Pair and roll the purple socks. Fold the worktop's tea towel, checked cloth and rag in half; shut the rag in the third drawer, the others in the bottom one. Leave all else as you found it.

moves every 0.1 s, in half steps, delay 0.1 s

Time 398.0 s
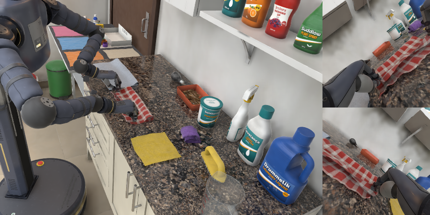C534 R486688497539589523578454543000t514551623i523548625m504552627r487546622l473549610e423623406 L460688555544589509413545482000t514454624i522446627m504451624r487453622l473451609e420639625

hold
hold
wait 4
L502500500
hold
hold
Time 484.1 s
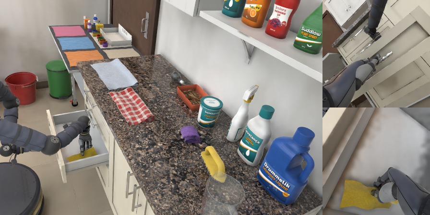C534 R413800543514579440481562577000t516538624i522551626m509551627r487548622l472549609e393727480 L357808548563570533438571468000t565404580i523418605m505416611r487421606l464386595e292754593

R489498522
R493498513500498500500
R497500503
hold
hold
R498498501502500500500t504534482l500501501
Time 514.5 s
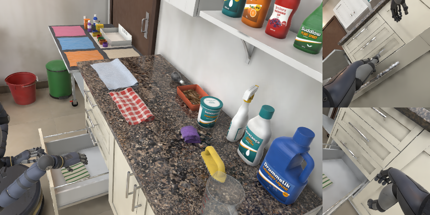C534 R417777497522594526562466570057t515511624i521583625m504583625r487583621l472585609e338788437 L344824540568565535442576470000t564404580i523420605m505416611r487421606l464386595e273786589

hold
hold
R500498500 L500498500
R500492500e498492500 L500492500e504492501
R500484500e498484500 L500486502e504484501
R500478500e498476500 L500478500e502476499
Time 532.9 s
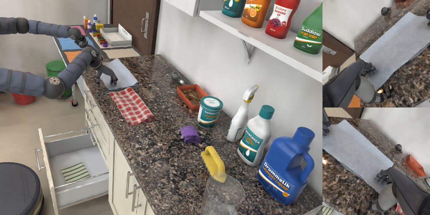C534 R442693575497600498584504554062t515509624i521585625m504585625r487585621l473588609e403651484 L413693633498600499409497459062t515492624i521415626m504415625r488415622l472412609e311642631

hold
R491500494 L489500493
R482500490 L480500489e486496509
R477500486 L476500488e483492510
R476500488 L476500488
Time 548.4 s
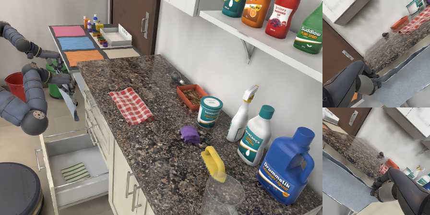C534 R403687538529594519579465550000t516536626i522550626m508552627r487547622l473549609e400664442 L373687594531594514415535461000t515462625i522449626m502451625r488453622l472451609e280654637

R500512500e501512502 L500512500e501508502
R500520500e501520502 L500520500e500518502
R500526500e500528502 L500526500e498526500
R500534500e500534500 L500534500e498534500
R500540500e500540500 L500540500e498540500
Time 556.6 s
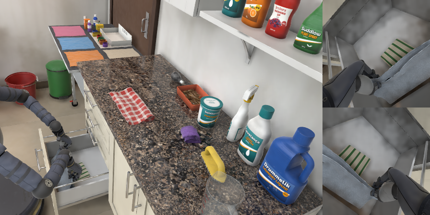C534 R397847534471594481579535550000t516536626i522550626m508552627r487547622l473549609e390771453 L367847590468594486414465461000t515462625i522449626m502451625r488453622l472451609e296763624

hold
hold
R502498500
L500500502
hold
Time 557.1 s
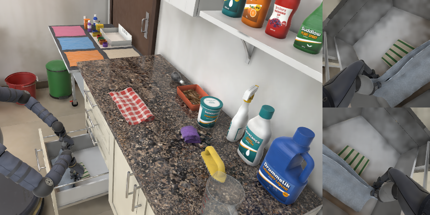C534 R399848535471594481579535550000t516536626i522550626m508552627r487547622l473549609e390771453 L369848591469594486414466461000t515462625i522449626m502451625r488453622l472451609e296763624

hold
hold
hold
hold
R508510502 L507508504
R515518506 L515518508
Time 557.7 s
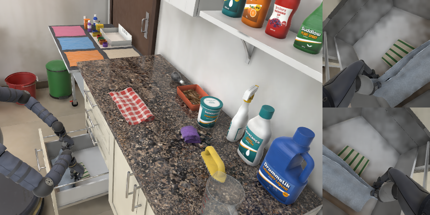C534 R399848535471594482580534550000t516536626i522550626m508552627r487547622l473549609e390772454 L369848592469594486414466461000t515462625i522449626m502451625r488453622l472451609e297764623

R519522508 L518522510
R518522510 L516522512
R518522510 L518522510
R521520509 L518522510
R520520511 L518520510
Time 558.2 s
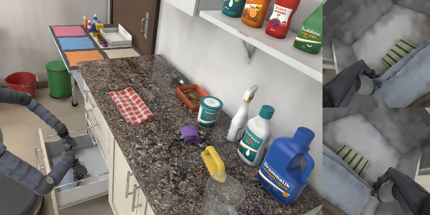C534 R403853537471594481579535550000t516536626i522550626m508552627r487547622l473549609e389773458 L373854594469594486414466461000t515462625i522449626m502451625r488453622l472451609e300765621

R520520511 L518520510
R519520508 L518520510
R519520508 L518520510
R520520511 L518520510
R520518511 L518520510
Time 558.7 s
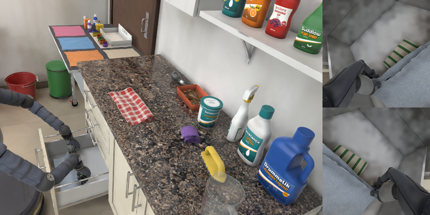C534 R409859540471594481579535550000t516536626i522550626m508552627r487547622l473549609e387774465 L379860597468594486414465461000t515462625i522449626m502451625r488453622l472451609e305768616

R520518511 L520518513500500500500e522500487
R521520509500500502500 L520518513
R521520509 L520518511500500502500
R520518511498500501500 L518518510
R520518511 L520518511500500502500
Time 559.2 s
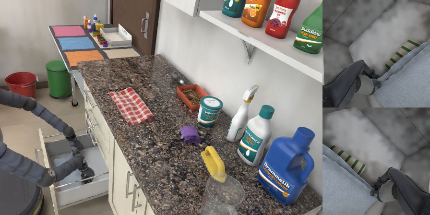C534 R414864543470593481579536550000t516536626i522550626m508552627r487547622l473549609e386774470 L383864599468594485415465461000t515462625i522449626m502451625r488453622l472451609e310769612

R520518511500500502500 L520518513
R521518509500500502500 L520518511500500502500
R520516511498500501500 L518516510500500502500
R513510505 L513510507
hold
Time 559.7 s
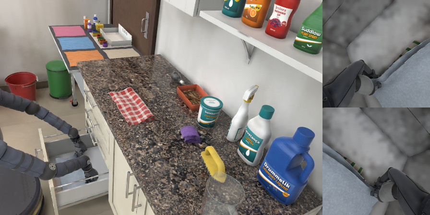C534 R419869546468593480578538549000t516536626i522550626m508552627r487547622l473549609e384774481 L389869602466593484416463462000t515462625i522449626m502451625r488453622l472451609e317770605

L500500502500500500500
hold
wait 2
R500500500
hold
R500504500500500502500 L500502500500500502500
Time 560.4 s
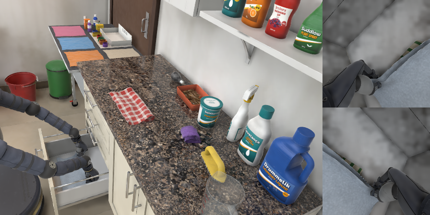C534 R419869546468593479579538549000t516536626i522550626m508552627r487547622l473549609e383774483 L389870602466593484416463462000t515462625i522449626m502451625r488453622l472451609e318771604

R502510500 L500510500499500504500
R502512500500500502500 L500510500
L500506500
hold
hold
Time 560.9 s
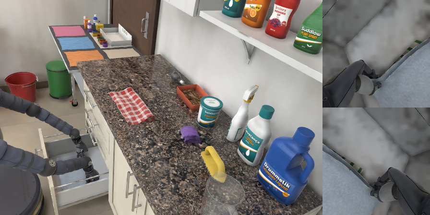C534 R420871546467592479578539549000t516536626i522550626m508552627r487547622l473549609e382774486 L389871602465592484416461462000t515462625i522449626m502451625r488453622l472451609e320771601

hold
Rt503535483i497483492m497489494r500503501l498503501 Lt504469485i497517492m502505497r499496501l499497501
R498498500t501512494i499507501m497505498r499515502l496514503 L500498502t501492496i499497500m501488501r499486502l497486503
R498496500t499483499i500526501m498528500r499532501l497528502 Lt500520501i500473502m500470502r499469502l498472502
Rt499472499i500529500m499531500r500533501l501534499 Lt500532500i500469499m500468501r500469500l501466499
R500498500t499466501i499525499m499524499r501521499 L500496498t500535501i499474499m501477500r501479499
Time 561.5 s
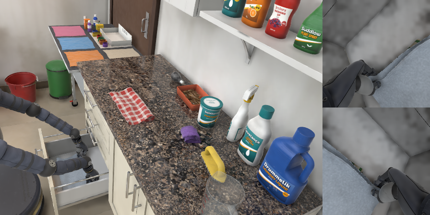C534 R420871546467592479578539549004t516539623i522558627m505559626r487561623l469562612e382774485 L389871603464592484416461462004t515460623i522443627m503440626r486440624l469438612e320771602

R500496500t500481500i499516498m499513498r501510498l503512498 Lt500519499i499485497m501488498r501492498
R501496502t500494500i499507499m500505499r501505498l502505499 L502496500t500506500i499494499r501493498l501495499
R505498503r500504499 L503498503r500495499l501498499
R505498503 L505498503t500499500m500499500
R505496503 L506498501
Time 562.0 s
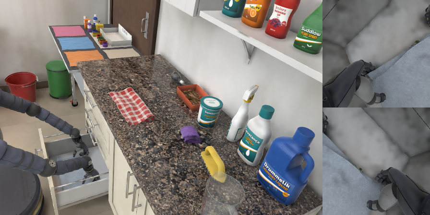C534 R420870546467592479578539549062t515508625i521585625m504585625r488585622l473588610e382773486 L390870603464592484416461462063t515493625i521414625m504415625r487415622l472413610e320771602

R505496503 L506496501
R505498503 L505496503
R505498503 L505496503
R505496503 L506498501
R505496503 L506498501
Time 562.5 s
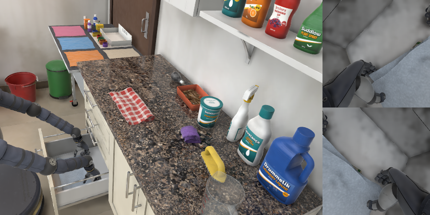C534 R421870547467592479578539549062t515508625i521585625m504585625r487586622l473588610e382773487 L391870604464592484416461462062t515492624i521414625m504415625r487414622l473412609e321770601

R503498503 L505498503
R503498503 L505496505
R505498503 L505496503
R505498503 L506498501
R504498501 L506498501
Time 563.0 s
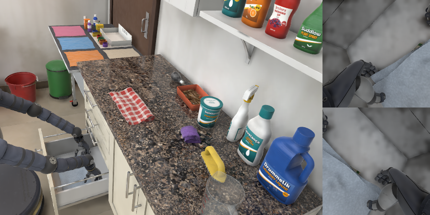C534 R423869548467592479578539549062t515508625i521585625m504585625r487586622l473588610e382772489 L392869604464592484416461462062t515492624i521414625m504415625r487414622l473412609e323770600

R506498501 L506498501
R506498501 L503498503
L501498502
hold
R500498500
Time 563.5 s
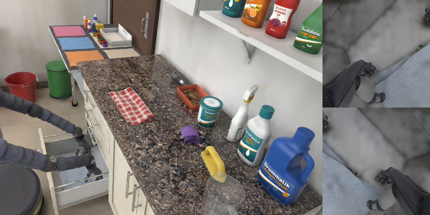C534 R424869548467592479578539549062t515508625i521585625m504585625r487586622l473588610e382771491 L394869605464592484416461462062t515492624i521414625m504415625r487414622l473412609e324770599

hold
hold
R495480497 L482496506506512501500
R489462495500500498500e534496436 L464492512512522501500
R484454490501500496500 L458492513513524499500
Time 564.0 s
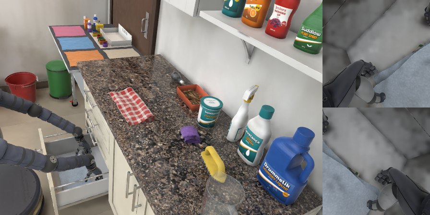C534 R423867548467592479578539549062t515508625i521585625m504585625r487586622l473588610e383771488 L392868605464592487415461464062t515492624i521414625m504415625r487414622l473412609e322769601

R482454490503500497500 L461494509510520500500
R482456490503500497500 L465498508510518500500e474490533
R480456489503500497500 L470500507510518500500
R478456489 L474502506510516500500
R478456489502500499500 L474504504508514500500
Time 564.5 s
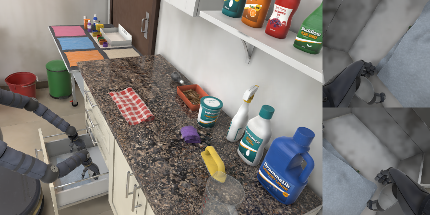C534 R419855546471594481580535550062t515508625i521585625m504585625r487586622l473588610e390770471 L382867609463593504409465477062t515492624i521414625m504415625r487414622l473412609e313767612

R478458489503500497500 L476508505508514500500
R478458487503498497500 L479510503508512500500
R477460486503498497500 L481512502506510499500
R476462488503500497500e511488472 L483514502504508499500
R483478492 L489510502504504499500
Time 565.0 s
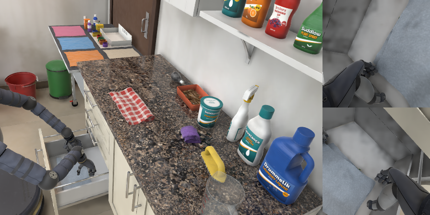C534 R413843542474595484580530551062t515508625i521585625m504585625r487586622l473588610e393768460 L376869610464592515407467485062t515492624i521414625m504415625r487414622l473412609e308768614

hold
R500500500
hold
L500500498
L503508495507498497500
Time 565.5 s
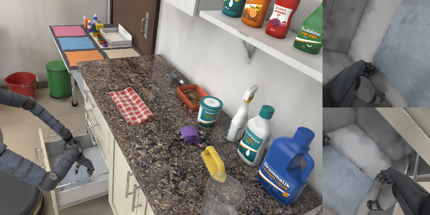C534 R411841541475596484581530551062t515508625i521585625m504585625r487586622l473588610e394766458 L375871611465592518407467486062t515492624i521414625m504415625r487414622l473412609e308768614

L507516489514494495500
L504512491511494496500
hold
hold
L502504500i502495500
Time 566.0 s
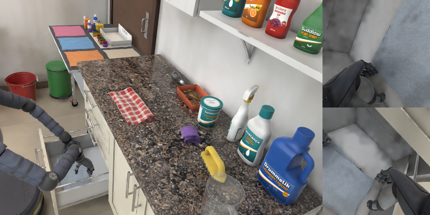C534 R411841541475596484581530551062t515508625i521585625m504585625r487586622l473588610e394766458 L376872610467592523406471481060t515492624i520418625m504415625r487414622l473412609e308771612

L506502501
L512502503i502493500
L514502503
L513504505i501492501
L515504506
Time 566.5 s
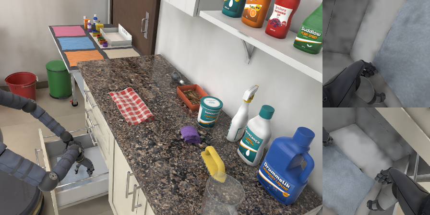C534 R411841541475596484581530551062t515508625i521585625m504585625r487586622l473588610e394766458 L379872610467592523406471481061t515492624i521417625m504415625r487414622l473412609e311771610

L515504506i501492500
L513504505i501491500
Li501490500
Li501490500
hold
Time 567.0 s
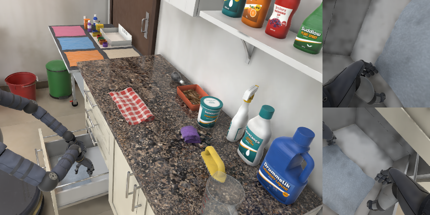C534 R411841541475596484581530551062t515508625i521585625m504585625r487586622l473588610e394766458 L382872611467592523406471481061t515492624i521417626m504415625r487414622l473412609e313771609

Li501491499
hold
L498506501i501491499
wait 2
L498496501
L498488500i500492500
L500480500
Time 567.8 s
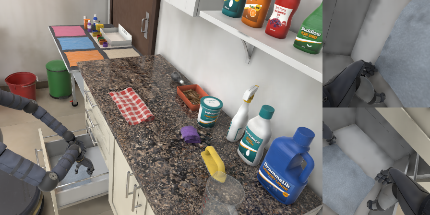C534 R411841541475595484581530551062t515508625i521585625m504585625r487586622l473588610e394767458 L382871611467592523406471481066t515492624i522408625m504415625r487414622l473412609e312770610

L500474500i499505500
L500472500i499508500
L503472497e498482516
L504470493496496499500e500482516
R498498500 L505470487492490498500i500501500
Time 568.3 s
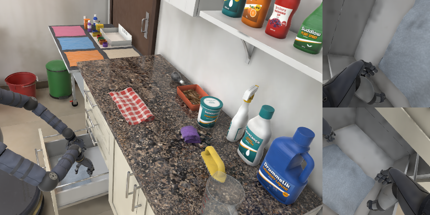C534 R411841541475595484581530551062t515508625i521585625m504585625r487586622l473588610e394766458 L382863610467592521406471480062t515492624i521414625m504415625r487414622l473412609e311766614

L505470481484480496500
R499496498 L506468475479474495500
R497494497500500498500 L505466470474470496500
R496492499 L503464468475472494500
R496492499 L498462473479478493500
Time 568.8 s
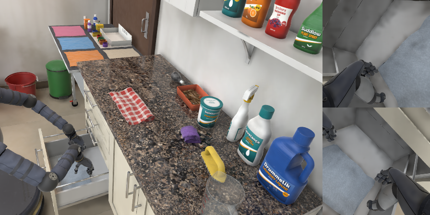C534 R411840541476596484581529551062t515508625i521585625m504585625r487586622l473588610e394766457 L384856603468595499411470467062t515492624i521414625m504415625r487414622l473412609e309765616

R497488497500500498500 L493458478485484494500
R493482496503500497500 L487452485491492496500
R489476493503500497500 L482446488496498493500
R487466493503500495500 L476440488500500492500e466476531
R485456492504500493500 L472436487504500493500e466472531
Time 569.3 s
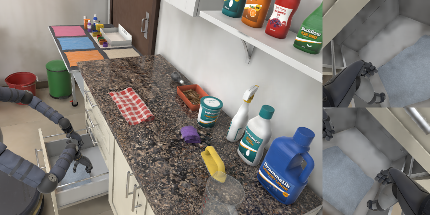C534 R408834540479597486582525552062t515508625i521585625m504585625r487586622l473588610e395765454 L380841597476596487412473461062t515492624i521414625m504415625r487414622l473412609e299761624

R484446490506500491500 L475430486506500491500e469474528
R482442490507500489500 L477426486507500489500e468476523
R483440492507500489500 L480424489507500487500e470476522
R487438493507500489500 L484424490507500487500e475476519
R491438494507500487500 L487424493507500487500e479476518
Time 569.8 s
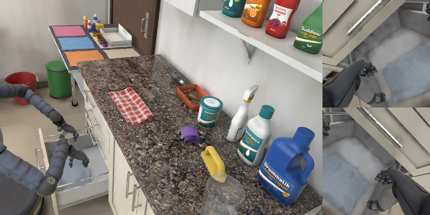C534 R405818538488599493584514553062t515508625i521585625m504585625r487586622l473588610e396761447 L374821595486599494410485459062t515492624i521414625m504415625r487414622l473412609e291754631

R493436496509500488500 L491424496508500485500e480476516
R493432496510500486500 L495422497508500483500e480476516
R495428497510500484500 L495420497508500481500
R495426497510500482500 L495418497509500479500
R495422497513500480500 L495418497509500478500
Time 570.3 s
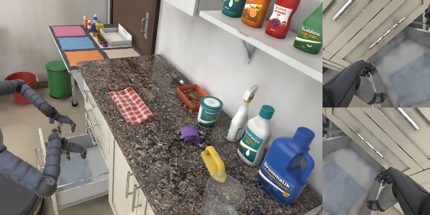C534 R404800537503600502585496553062t515508625i521585625m504585625r487586622l473588610e398757443 L373800594503600501409504459062t515492624i521414625m504415625r487414622l473412609e286748634

R495418497513500478500e512478493 L495416497512500476500
R495420497513500478500e511476496 L495420497512500476500
R496450499510500486500 L496450499
R500482500 L500484500501500496500
L502502500500500500500
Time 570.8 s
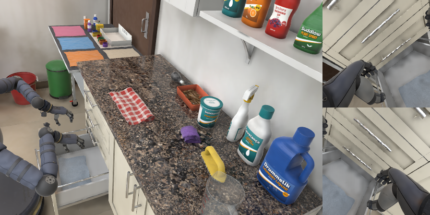C534 R403784537518598511583479552062t515508625i521585625m504585625r487586622l473588610e400753442 L373784594519598508411520460062t515492624i521414625m504415625r487414622l473412609e283744636

hold
L498500500
hold
R500498500 L500496500
R500490500e501490502 L500490500e501486502
R500482500e501480502 L500482500e500478502
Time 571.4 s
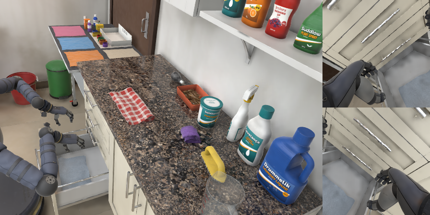C534 R403784537517598511583480552062t515508625i521585625m504585625r487586622l473588610e400753442 L373784594519598508411520460062t515492624i521414625m504415625r487414622l473412609e283744636

R498474500e500474502 L500476500e500472500
R498470500e500468500 L500470500e500468500
R500462500e500464502 L500462500e500462500
R502456500e500460502 L500454500e500460500
R500450500e501456502 L500448500e500456500
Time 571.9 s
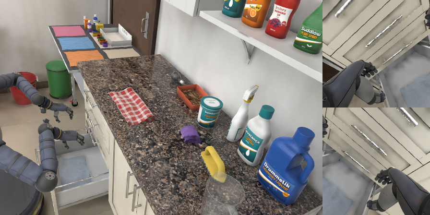C534 R403777537517598511583479552062t515508625i521585625m504585625r487586622l473588610e400746442 L373777594519598508411520460062t515492624i521414625m504415625r487414622l473412609e283737636

R500450500e501454502 L500450498e500454500
R500454500e501456502 L500454500e500454500
R500460500e500458500 L500458500e500458500
R498460500e500460500 L500460500e498460500
R500458500e500458500 L500460498e498458500
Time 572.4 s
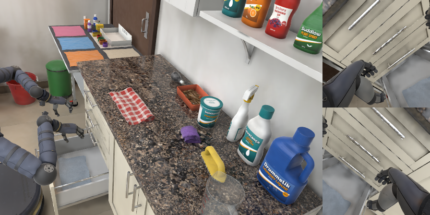C534 R403764537517598511583479552062t515508625i521585625m504585625r487586622l473588610e401734443 L373764594519598508411521460062t515492624i521414625m504415625r487414622l473412609e283725637

R500454500e500456500 L500454500e500456500
R500458500e500456500 L500456500e500456500
R498458500e500458500 L500458500e498456500
R500456500e500456500 L500456500e500456500
R500456500e500456500 L500458500e498456500
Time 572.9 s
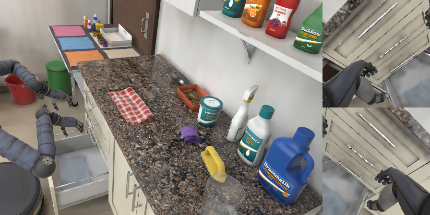C534 R403752537517598511583480552062t515508625i521585625m504585625r487586622l473588610e400722442 L373752594519598508411521460062t515492624i521414625m504415625r487414622l473412609e283713636

R500456500e500456500 L500456500e498456500
R500456500e500456500 L500454500e500454500
R500454500e502454500 L500452500e500454502
R500456500e502456500 L500456500e500456500
R500458500e500460500 L500460500e498458500
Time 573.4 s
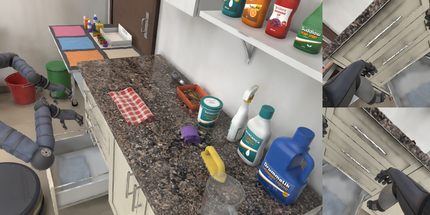C534 R403739537517598511583479552062t515508625i521585625m504585625r487586622l473588610e401708443 L373739594519598508411521460062t515492624i521414625m504415625r487414622l473412609e283699637

R500458500e500458500 L498458500e498458500
R500458500e500458500 L498458500e498458500
R500460500e500458500 L500460500e500458500
R500458500e500458500 L500458500e500458500
R500458500e500458500 L500458498e500458500
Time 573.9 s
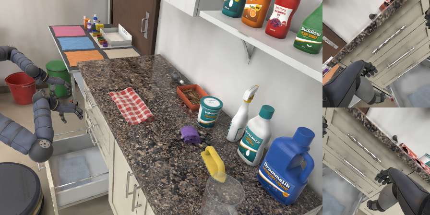C534 R403728537517598511583480552062t515508625i521585625m504585625r487586622l473588610e401697443 L373728594519598508411520460062t515492624i521414625m504415625r487414622l473412609e283687636

R500458500e500458500 L500458500e500458500
R498458500e500458500 L500458500e500458500
R500456500e500458500 L500456500e500458500
R500458500e500458500 L500458500e500458500
R500458498e500458500 L500458500e500458500
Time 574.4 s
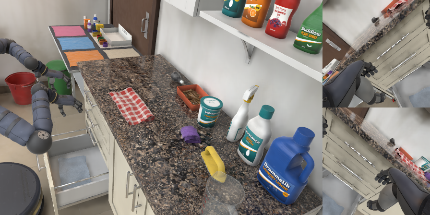C534 R403717537517598511583479552062t515508625i521585625m504585625r487586622l473588610e401687443 L373718594519598508411521460062t515492624i521414625m504415625r487414622l473412609e283678636

R500458498e500460500 L500458500e500458500
R500458500e500460500 L500458500e500460500
R500462500e500460502 L500460500e498460500
R500460500e500458500 L500460500e498460500
R500458500e500458500 L500458500e500458500
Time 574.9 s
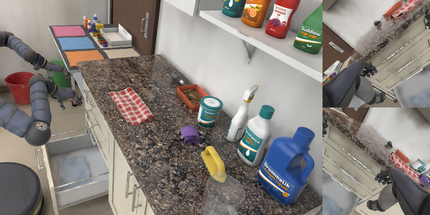C534 R403706537517598511583479552062t515508625i521585625m504585625r487586622l473588610e401677442 L373707594519598508411520460062t515492624i521414625m504415625r487414622l473412609e283667636

R500458500e500458500 L500458500e500458500
R500462500e500460500 L500462498e500458500
R498470500e498462500 L500470498e498462500
R498478500e498472500 L500478500e498470500
R500484500e498482500 L500486500e498482500
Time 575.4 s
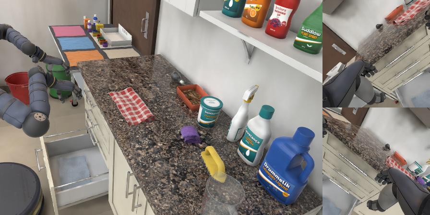C534 R403696537517598511583480552062t515508625i521585625m504585625r487586622l473588610e400664442 L373696594519598508411521460062t515492624i521414625m504415625r487414622l473412609e283655636

L500492500
hold
hold
hold
hold
R505494497 L502496499
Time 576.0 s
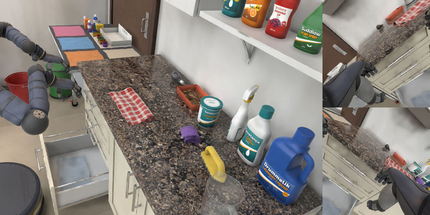C534 R403695537517598511583480552062t515508625i521585625m504585625r487586622l473588610e400663442 L373695594519598508411520460062t515492624i521414625m504415625r487414622l473412609e283654636

R525480481500500498500 L522482487501502496500
R549466466501500496500 L546466472501506494500
R561462459503500495500 L558460462503506495500
R563464457503502495500 L561460461503506497500
R563466459503502497500 L560464463501506496500
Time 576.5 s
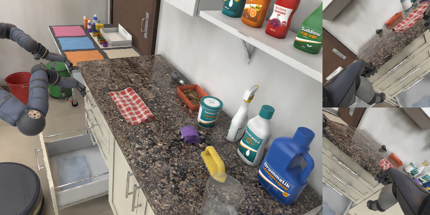C534 R413688530520597512582476551062t515508625i521585625m504585625r487586622l473588610e400656431 L383688588522597509410524463062t515492624i521414625m504415625r487414622l473412609e296655633

R561470461 L560470465501504496500e571494478
R561476461500500498500e491464453 L562478463500504498500e570494473
R564482462e489466458 L563482461500504498500e567496470
R564488462 L564486462500504500500e563496468
R564490462500502500500 L564490462500504500500
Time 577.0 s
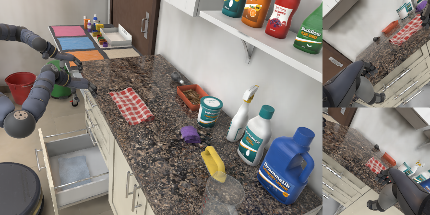C534 R430681520522597513582475551062t515508625i521585625m504585625r487586622l473588610e397648419 L399681577524597509409526467062t515492624i521414625m504415625r487414622l473412609e315654626

R564490462500502502500 L564490462500504500500
R564490464 L565492460500504502500
R566492464500500502500 L567492460500504502500
R566494462497500503500 L569492459499504504500
R566494462497502503500 L569494459499502504500e557482450
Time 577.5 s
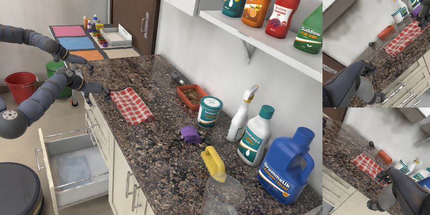C534 R446679511520597512583476550062t515508625i521585625m504585625r487586622l473588610e395644414 L415680568523597508408524470062t515492624i521414625m504415625r487414622l473412609e328653616

R566494464497502503500 L569494459497502503500
R568494465497502505500 L569494459497502505500
R567496467496500507500 L571494459497502505500
R567498467496500507500 L574498458498502508500
R563498470496500507500 L569498461498502508500
